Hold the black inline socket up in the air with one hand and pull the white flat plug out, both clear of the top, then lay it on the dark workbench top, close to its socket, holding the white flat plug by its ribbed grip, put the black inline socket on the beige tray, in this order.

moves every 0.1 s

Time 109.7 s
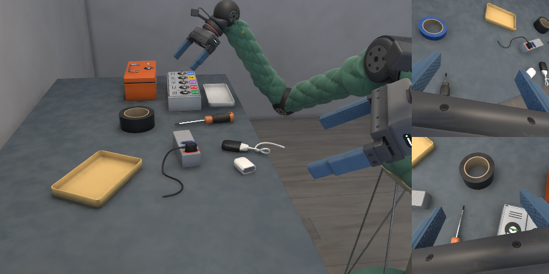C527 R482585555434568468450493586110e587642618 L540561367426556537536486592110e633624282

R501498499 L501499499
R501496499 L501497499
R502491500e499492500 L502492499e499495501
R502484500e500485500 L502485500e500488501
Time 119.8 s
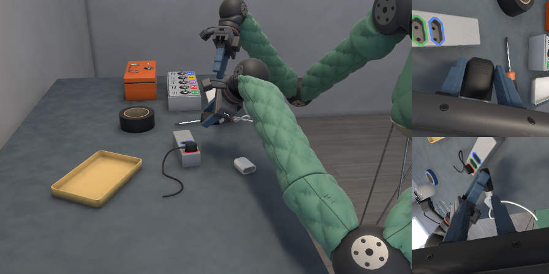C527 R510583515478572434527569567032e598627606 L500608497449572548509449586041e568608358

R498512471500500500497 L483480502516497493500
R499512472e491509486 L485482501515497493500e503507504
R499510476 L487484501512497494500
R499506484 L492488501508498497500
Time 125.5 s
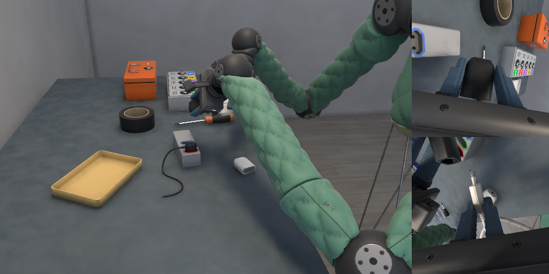C527 R520603495478573435527569567012e606637597 L493600498454565561499431572041e570612360

R500539504503500500500 L501498500
R495541499503499500500
R491539495
R490532493502500500500e504509490 L501499499
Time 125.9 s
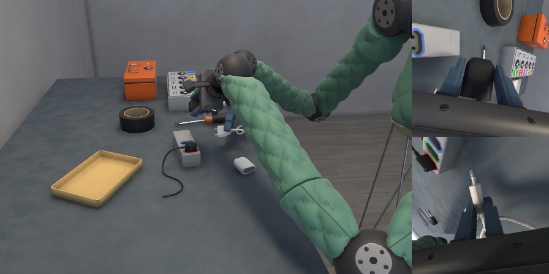C527 R517619494479575437527567570012e614640597 L492600498454565561499431572041e570612360

R491524495
R495516497
R498510499
R500504499
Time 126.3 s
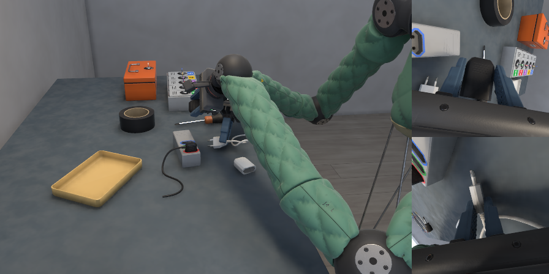C527 R514628493479575438527566570012e616642595 L492600498454565561499431572041e570612360

R501501499
hold
hold
hold
R501498500500500500510
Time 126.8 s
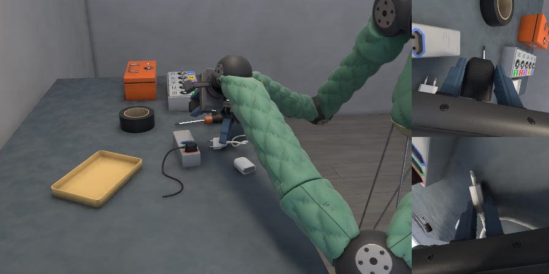C527 R514628493479575438527566570012e616642595 L492600498454565561499431572041e570612360

hold
hold
hold
R501498500 L499499498499500501500
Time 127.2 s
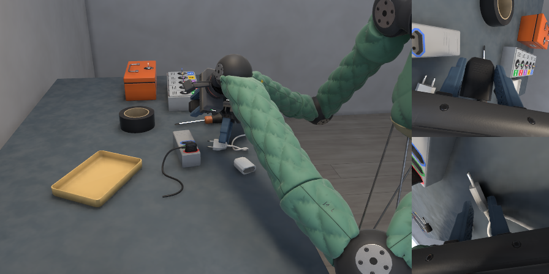C527 R514628493479575438527566570022e616642595 L492600498454565561499431572041e570612360

R502496502 L494499495497500501500
R503493505500500500506 L486501489494501503500
R505489510 L477504482490501505500
R507484516500500500508 L470506476487501506500
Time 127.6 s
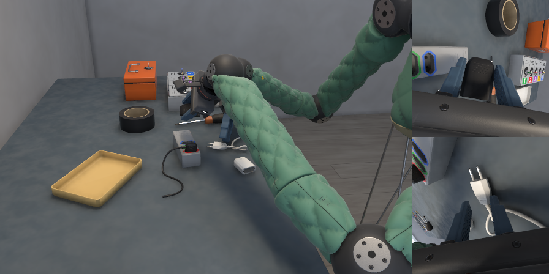C527 R515625496479575438527566570034e617641596 L485602493451568554503439579041e567607359

R509479523 L464506472485502507500
R511475529500500500505 L462506471483502508500
R513473534 L461507470483501508500e485470495
R513472535500500500504 L462506471483501508500
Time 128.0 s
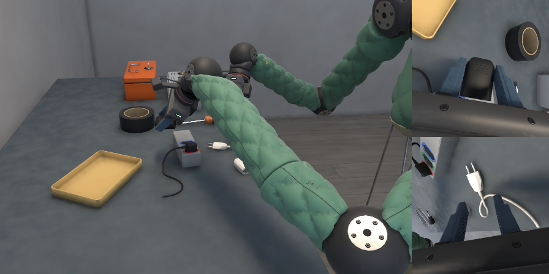C527 R520615509479575438527566570042e622636604 L468606481444574538511461591041e562596355

R513473534e510489514 L461506470483502508500
R510478528e507492510 L461506471483502508500
R507485518e503495506 L461505471483501507500
R504491510e500496503 L462507471484501507500
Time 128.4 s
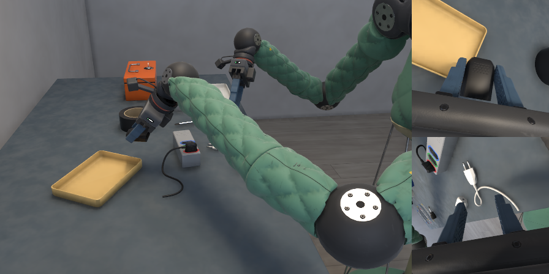C527 R523607520479575438527566570042e627632609 L450609469437575521516486598041e557585354

L464510473486501506500
R502498500 L469515476491501505500
R502498499 L474522480494501503500
L478526483497500502500
